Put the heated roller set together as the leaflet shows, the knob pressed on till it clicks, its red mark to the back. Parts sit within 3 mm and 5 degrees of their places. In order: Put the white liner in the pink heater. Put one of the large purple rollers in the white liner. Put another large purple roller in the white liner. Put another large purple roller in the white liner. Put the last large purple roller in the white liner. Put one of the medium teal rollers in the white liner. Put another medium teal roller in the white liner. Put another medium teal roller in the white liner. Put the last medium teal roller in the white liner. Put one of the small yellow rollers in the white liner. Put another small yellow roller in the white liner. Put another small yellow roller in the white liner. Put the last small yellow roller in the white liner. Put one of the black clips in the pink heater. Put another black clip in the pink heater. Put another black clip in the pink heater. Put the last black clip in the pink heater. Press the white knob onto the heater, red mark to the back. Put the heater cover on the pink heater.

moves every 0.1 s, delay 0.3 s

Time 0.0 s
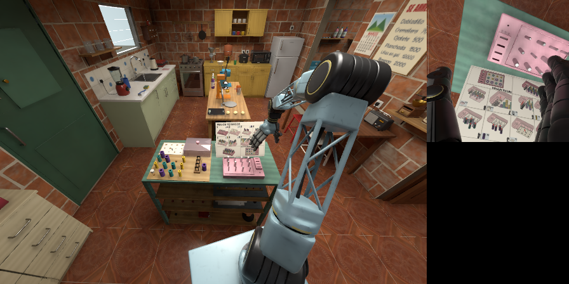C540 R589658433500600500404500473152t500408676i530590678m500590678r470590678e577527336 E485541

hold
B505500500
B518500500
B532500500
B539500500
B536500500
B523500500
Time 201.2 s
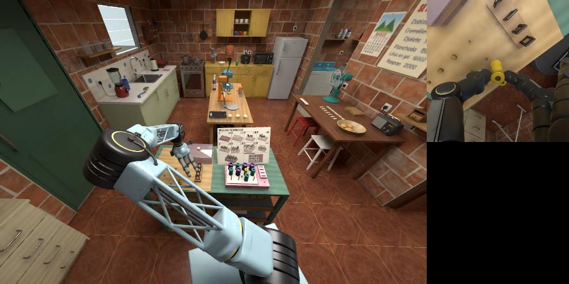C540 R453685409505600494569492428018t500478675i530608670m500519677r470603673e444562310 E485541

R551497493
R551497493
R551497494
R551497493
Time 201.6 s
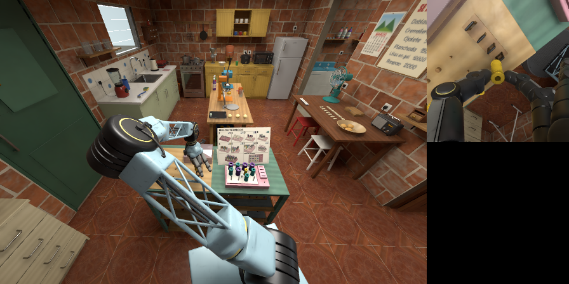C540 R474681406505600494569492428018t500478675i530608670m500519677r470599675e451554312 E485541

R550497493e514491511
R550497493
R550497494
R551496494
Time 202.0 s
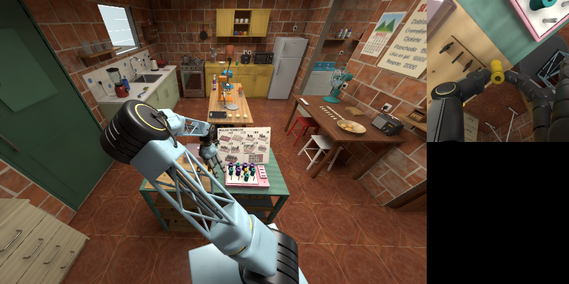C540 R497680403505600494569492428018t500478675i530608670m500519677r470599675e459548317 E485541

R551497492
R550497493500501499500
R548497494e517496516
R541498495e514498514
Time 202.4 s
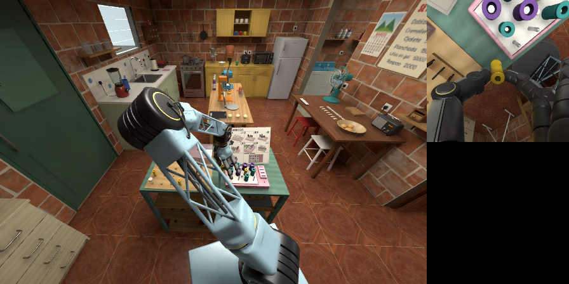C540 R519679400505600494569492428018t500478675i530608670m500519677r470599675e467543323 E485541

R531500495
R520504497
R510508499
R503507499
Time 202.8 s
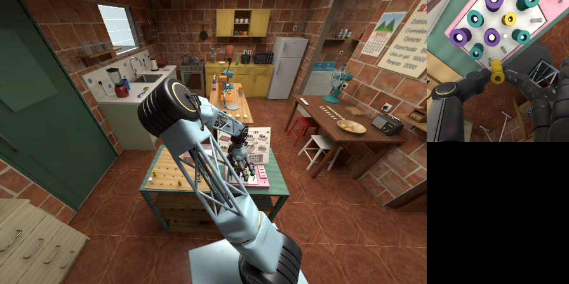C540 R539678397505600494568492427018t500478675i530608670m500519677r470599675e476540330 E485541

hold
hold
hold
R501506501
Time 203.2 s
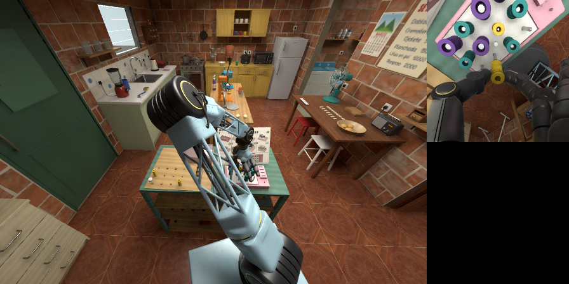C540 R545680396506600494568491427018t500478675i530608670m500519677r470599675e479541333 E485541

R501511500500500501500
R501512500
R500510500501500501500
R500509500
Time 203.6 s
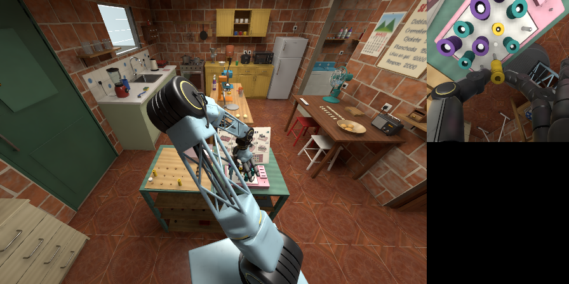C540 R545681397506600494568491427018t500478675i530608670m500519677r470599675e479541334 E485541

R500509500
R500513500
R500517500
R500519500
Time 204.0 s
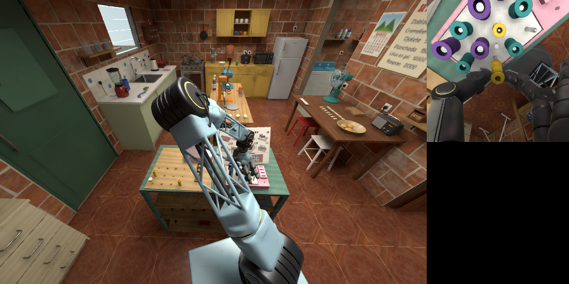C540 R545686397505600495568493427018t500478675i530608670m500519677r470599675e480543337 E485541

R500518501
R500513500
R500508500
R500504500
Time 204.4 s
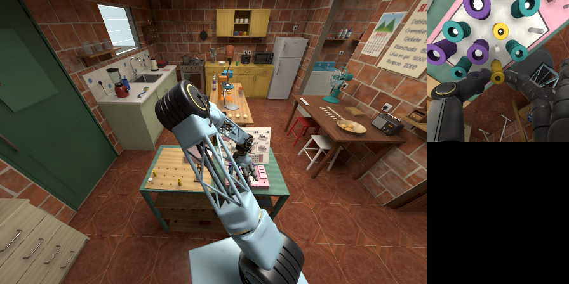C540 R545693397505600495568493427018t500478675i530608670m500519677r470599675e480546342 E485541

hold
hold
Rt500512496m500482493
Rt500504499m500494498
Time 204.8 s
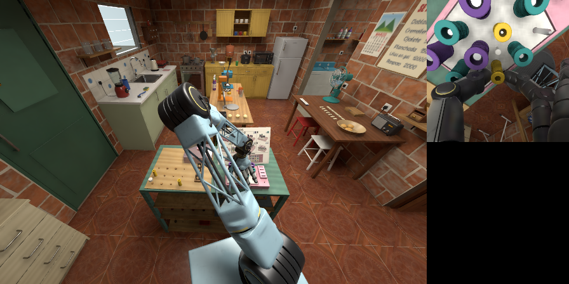C540 R545698397505600495568493427018t500478675i530608670m500519677r470599675e481548344 E485541

Rt500499500m500501500
hold
Rt500499500
Rt500499500m500500499
Rt500497500m500502500
Rt500495500m500504500
hold
Rt500498500i500507495m500503500r500510494
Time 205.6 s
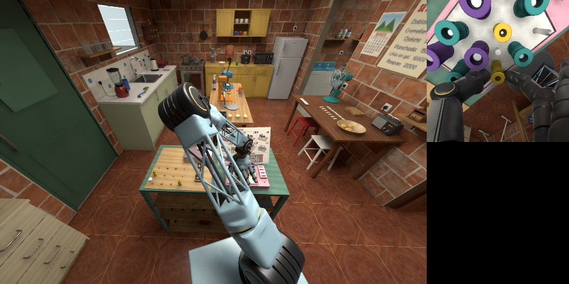C540 R545698397505600495568493427022t500476676i530608670m500521678r470599675e481548344 E485541

R500498500t500499500i500508494r500515491
R500491500i500508494r500515490e497498495
R499483500i500507494r500512491
R492475500i500509493
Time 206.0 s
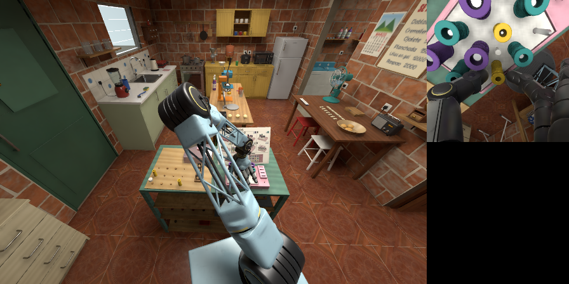C540 R545698397505600495568493427030t500472676i530610669m500525678r470601674e481548344 E485541

R485473499m500501501
R472481499i500505496r500506495
R460493499r500504496
R452502499i500501499r500505496e474506478
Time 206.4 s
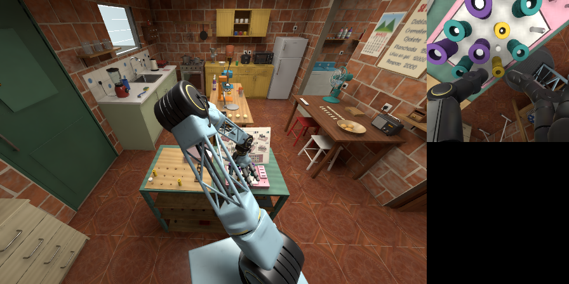C540 R544691397505600495568493427031t500471676i530619661m500526678r470615665e479545339 E485541

R448506498r500504497e472509478
R447507497r500505496
R447507497499500500500r500505496
R448506498r500505495
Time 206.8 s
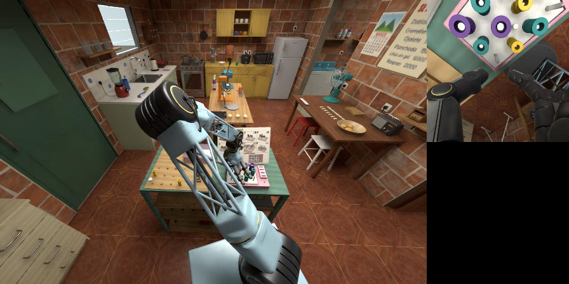C540 R528686396505600495568493427032t500471676i530624657m500527678r470616664e471543328 E485541

R448506499
R448507498r500504496e479511481
R448507498e479513481
R447507499e481513482
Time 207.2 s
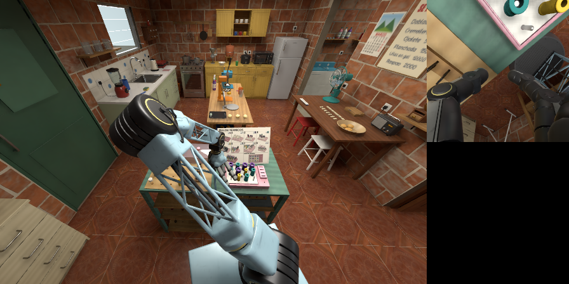C540 R505689395506600494568492427032t500471676i530625657m500527678r470621660e460547319 E485541

R448507499
R448506498
R448506498
R448507498500499500500r500505496
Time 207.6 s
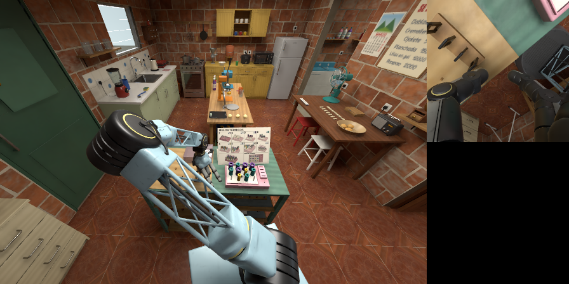C540 R482692394506600494568491427032t500471676i530625657m500527678r470621660e451553310 E485541

R450507499e483517487
R456506499r500503497e486516490
R464506498e490512493
R477509499
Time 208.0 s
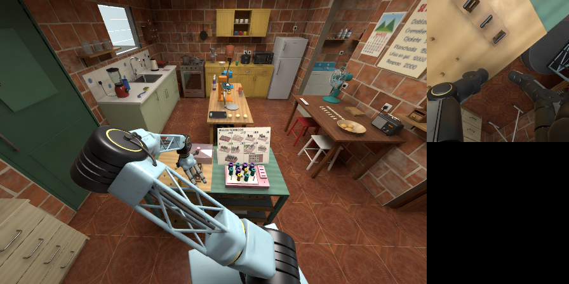C540 R459695393506600494568491427032t500471676i530625657m500527678r470622660e444559304 E485541

R489511500
R497508500
hold
hold
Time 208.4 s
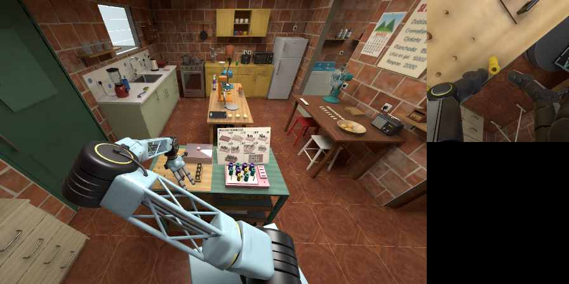C540 R443698392507600494568491428032t500471676i530625657m500527678r470625657e439566300 E485541

hold
R500505501
R501510501
R501512500
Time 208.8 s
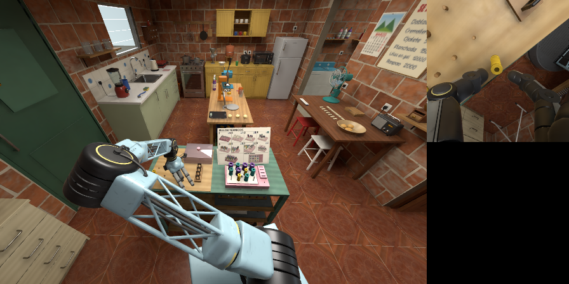C540 R442700392506600494568491428032t500471676i530625657m500527678r470625657e438567301 E485541

R501512499
R501511500
R500509500500501500500
R500505500
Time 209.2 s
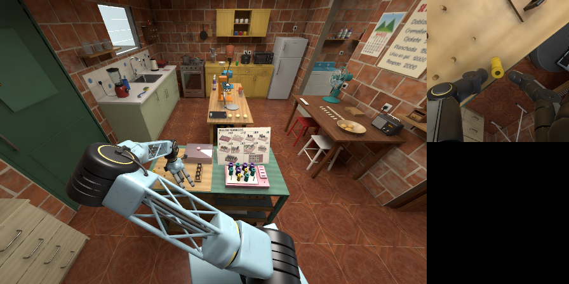C540 R442704393506600494568491428032t500471676i530625657m500527678r470625657e438568302 E485541

hold
hold
hold
R500500500t500504500m500495500
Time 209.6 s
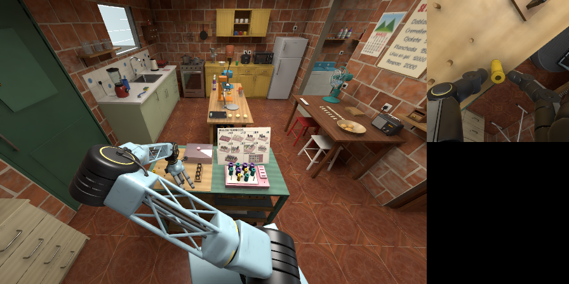C540 R442708392506600494568491427032t500471676i530625657m500527678r470625657e437571303 E485541

Rt500505500m500494500
Rt500505500m500494500
Rt500505500m500494500
Rt500505500m500495500
Rt500503499m500494498r500499501
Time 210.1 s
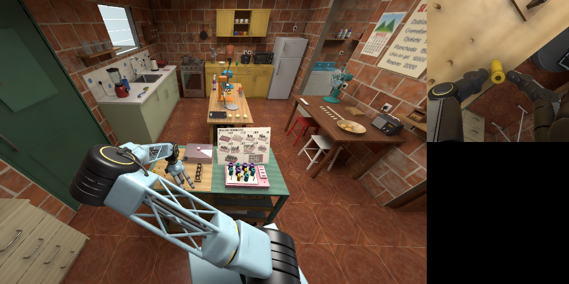C540 R442708392506600494568491427026t500474676i530625657m500523679r470625657e437571304 E485541

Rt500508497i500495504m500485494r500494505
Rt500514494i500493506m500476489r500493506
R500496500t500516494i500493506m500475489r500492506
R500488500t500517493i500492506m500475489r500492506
